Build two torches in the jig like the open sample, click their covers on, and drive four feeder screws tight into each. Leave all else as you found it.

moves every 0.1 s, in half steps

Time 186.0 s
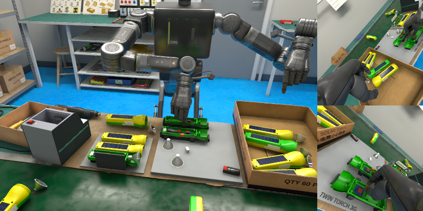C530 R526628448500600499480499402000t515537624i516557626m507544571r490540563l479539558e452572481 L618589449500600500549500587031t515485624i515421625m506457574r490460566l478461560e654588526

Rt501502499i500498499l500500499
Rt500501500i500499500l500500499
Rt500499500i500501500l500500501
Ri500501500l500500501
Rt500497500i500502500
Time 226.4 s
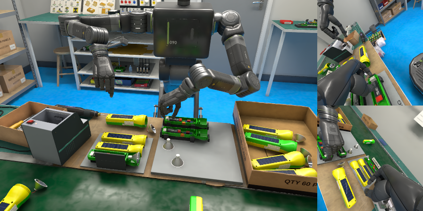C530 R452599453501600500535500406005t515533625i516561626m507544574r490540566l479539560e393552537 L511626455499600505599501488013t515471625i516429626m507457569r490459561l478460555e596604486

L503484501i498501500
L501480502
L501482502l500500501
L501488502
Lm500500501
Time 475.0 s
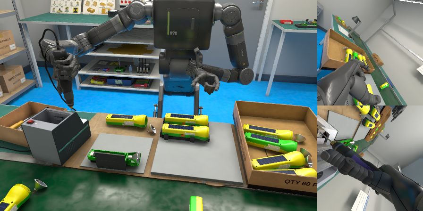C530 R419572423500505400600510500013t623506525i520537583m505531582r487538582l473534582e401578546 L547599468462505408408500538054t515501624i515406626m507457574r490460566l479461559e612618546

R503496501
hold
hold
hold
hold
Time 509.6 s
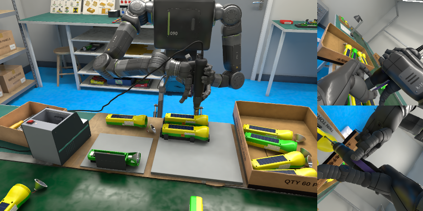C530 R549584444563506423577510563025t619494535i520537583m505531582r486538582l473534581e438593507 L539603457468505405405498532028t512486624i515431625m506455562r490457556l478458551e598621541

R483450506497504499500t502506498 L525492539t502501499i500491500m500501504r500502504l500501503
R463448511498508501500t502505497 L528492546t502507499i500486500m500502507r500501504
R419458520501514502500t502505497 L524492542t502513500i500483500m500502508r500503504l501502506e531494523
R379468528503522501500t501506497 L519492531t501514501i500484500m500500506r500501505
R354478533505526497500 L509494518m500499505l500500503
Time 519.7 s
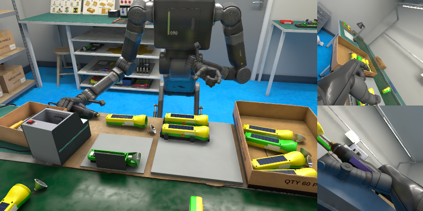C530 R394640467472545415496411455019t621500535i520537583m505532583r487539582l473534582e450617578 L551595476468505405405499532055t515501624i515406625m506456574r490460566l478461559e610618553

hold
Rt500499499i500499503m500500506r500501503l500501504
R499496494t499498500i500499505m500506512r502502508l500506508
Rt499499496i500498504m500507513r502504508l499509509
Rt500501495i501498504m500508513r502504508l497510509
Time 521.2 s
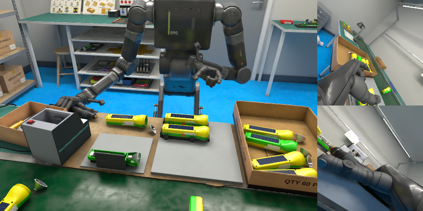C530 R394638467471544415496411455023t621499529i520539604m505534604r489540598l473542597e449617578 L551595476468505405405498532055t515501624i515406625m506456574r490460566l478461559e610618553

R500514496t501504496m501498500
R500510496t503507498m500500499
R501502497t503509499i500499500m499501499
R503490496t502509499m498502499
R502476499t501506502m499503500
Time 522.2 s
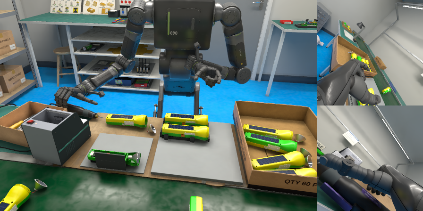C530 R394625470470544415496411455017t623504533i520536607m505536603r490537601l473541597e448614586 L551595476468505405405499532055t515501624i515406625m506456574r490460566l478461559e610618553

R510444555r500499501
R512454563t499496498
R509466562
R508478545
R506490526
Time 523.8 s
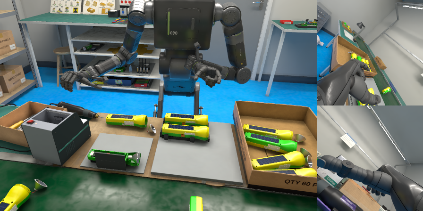C530 R396614486470544415496411455020t622500531i520536607m505536602r490536602l473540598e450607603 L551595476468505405405499532055t515501624i515406625m506456574r490460566l478461559e610618553

Ri500515510m500513512r499514511l497513507
Ri500515510m499514512r499514510l498514506
Ri500517508m500515510r500516509l500515505
Ri500517507m500516509r500517507l500516504
Ri500518506m500517508r500517506l500516502
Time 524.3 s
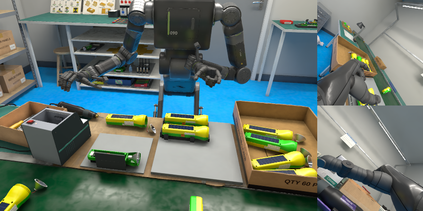C530 R396614486470544415496411455042t622500531i520558621m505557621r489559618l471563608e450607603 L551595476468505405405499532055t515501624i515406625m506456574r490460566l478461559e610618553

Ri500519504m500518506r500518505l499516501
Ri500519502m500519505r499519503l499513500
Ri501519501m500517502r499519502l499509500
Ri501514500m499516500r499519500l499507500
Ri501510500m499514499r499517499l499505500
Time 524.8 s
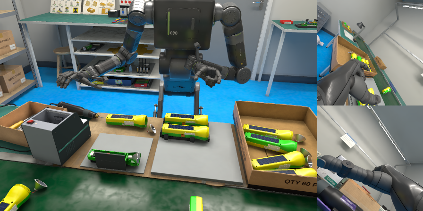C530 R396614486470544415496411455071t622500531i521588625m504586627r488589623l470583609e450607603 L551595476468505405405499532055t515501624i515406625m506456574r490460566l478461559e610618553

Ri500507500m500514498l499505500
Ri500505500l499505500
Ri500505500l499505499
Ri500505500l499506499
Ri500504500l499506498
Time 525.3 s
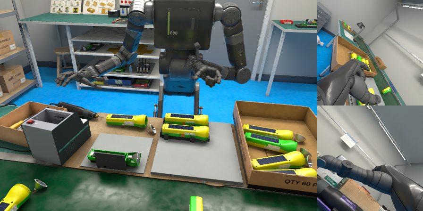C530 R396614486470544415496411455083t622500531i521598625m504600625r487600622l468592608e450607603 L551595476468505405405499532055t515501624i515406625m506456574r490460566l478461559e610618553

Rl500505498
Rl500504498
hold
hold
hold
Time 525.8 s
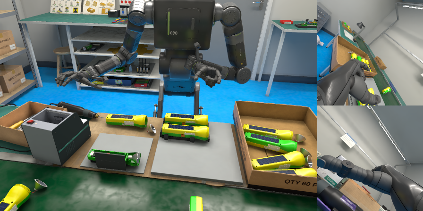C530 R396614486470544415496411455084t622500531i521600625m504600625r487600622l468596606e450607603 L551595476468505405405499532055t515501624i515406625m506456574r490460566l478461559e610618553

hold
hold
hold
hold
hold
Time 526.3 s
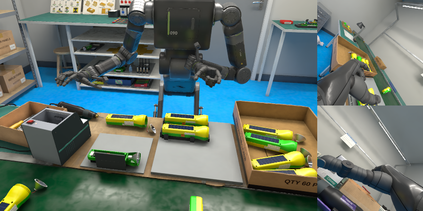C530 R396614486470544415496411455084t622500531i521600625m504600625r487600622l468596606e450607603 L551595476468505405405499532055t515501624i515406625m506456574r490460566l478461559e610618553

done
